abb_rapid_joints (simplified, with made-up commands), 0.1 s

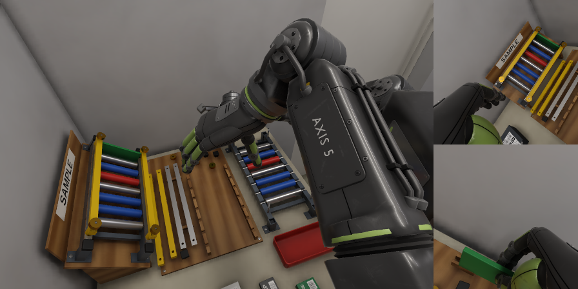R joints 39 35 -25 93 9 -100 82, 573 -371 126, 20 7 -98, 42 -91 2, 3, tips 15 37 124, 23 55 125, 7 55 125, -10 40 58, -21 41 53. L joints 124 32 -82 101 89 -97 69, 455 90 460, 0 0 -100, -100 0 0, 96, tips 15 12 123, 21 -106 124, 4 -106 125, -13 -107 122, -28 -104 102. Torso joints 464. Base. Camera 408 379 782, 14 -70 -70, -99 -13 -6
T_ROB_R: MoveAbsJ [39.3,35.3,-25.0,93.5,9.1,-99.7,81.8], v10, fine, tool0;
T_ROB_R: g_MoveTo 3.1;
T_ROB_R: Set_thumb [14.9,36.6,123.9];
T_ROB_R: Set_index [23.3,54.7,125.1];
T_ROB_R: Set_middle [7.0,54.8,125.0];
T_ROB_R: Set_ring [-9.8,40.5,58.1];
T_ROB_R: Set_little [-21.1,40.8,53.0];
T_ROB_L: MoveAbsJ [124.4,31.9,-81.9,100.9,89.1,-96.9,68.8], v10, fine, tool0;
T_ROB_L: g_MoveTo 96.0;
T_ROB_L: Set_thumb [15.1,12.0,123.1];
T_ROB_L: Set_index [21.1,-105.6,124.2];
T_ROB_L: Set_middle [4.0,-106.2,125.3];
T_ROB_L: Set_ring [-12.5,-106.9,121.5];
T_ROB_L: Set_little [-28.1,-104.4,102.2];
Set_torso [463.6];
Set_base [0.0,0.0,0.0];

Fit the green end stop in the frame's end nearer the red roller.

T_ROB_R: MoveAbsJ [33.5,39.8,-21.5,105.8,11.4,-105.9,82.8], v500, fine, tool0;
T_ROB_R: g_MoveTo 0.0;
T_ROB_R: Set_thumb [16.9,51.9,118.6];
T_ROB_R: Set_index [21.9,47.4,122.3];
T_ROB_R: Set_middle [5.6,47.4,121.7];
T_ROB_R: Set_ring [-9.9,40.5,57.7];
T_ROB_R: Set_little [-21.0,40.8,52.5];
T_ROB_L: MoveAbsJ [124.3,31.9,-82.0,100.9,89.0,-96.8,68.8], v10, fine, tool0;
Set_base [0.0,-0.2,0.0];
